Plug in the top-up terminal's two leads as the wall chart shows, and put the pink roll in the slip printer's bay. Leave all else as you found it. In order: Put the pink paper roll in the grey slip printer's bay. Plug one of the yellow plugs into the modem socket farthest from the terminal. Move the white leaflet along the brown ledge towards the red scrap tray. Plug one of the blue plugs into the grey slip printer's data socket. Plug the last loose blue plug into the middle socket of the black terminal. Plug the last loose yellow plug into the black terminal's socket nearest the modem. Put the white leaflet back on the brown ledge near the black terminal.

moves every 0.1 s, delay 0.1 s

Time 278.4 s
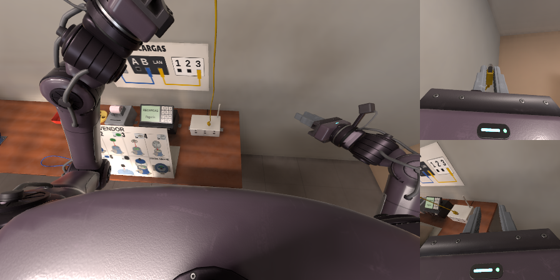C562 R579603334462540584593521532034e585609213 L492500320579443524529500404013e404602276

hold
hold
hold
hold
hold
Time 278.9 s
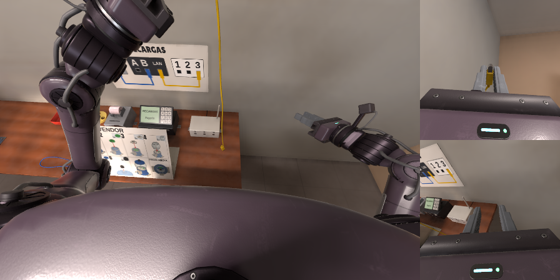C561 R579602335463540584593521532034e586609215 L492500320579443524529500404013e405602278

hold
hold
hold
hold
hold
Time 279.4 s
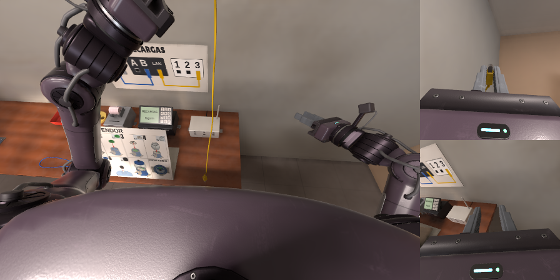C561 R580602335463540584593521532034e586609215 L493500320579443524529500404013e405602278

hold
hold
hold
hold
hold
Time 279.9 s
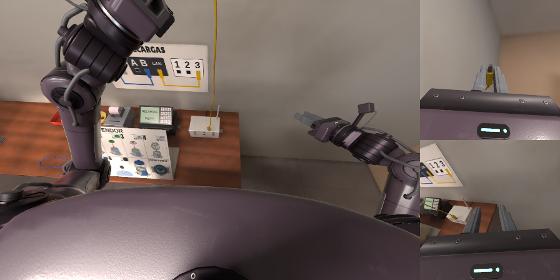C561 R580603335463540584593521531034e586609215 L493500321579443524529500404013e405602278

L492504498
L485510498
L483520498
L485528498
L491532498
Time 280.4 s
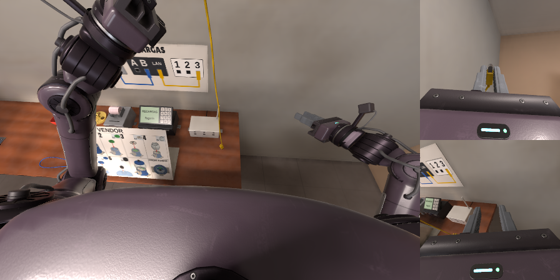C561 R579603335463540584593521532034e586609215 L488505320579443524529500404013e402605270

L497532498
L500525499
L501517499
L500514499
L499514499
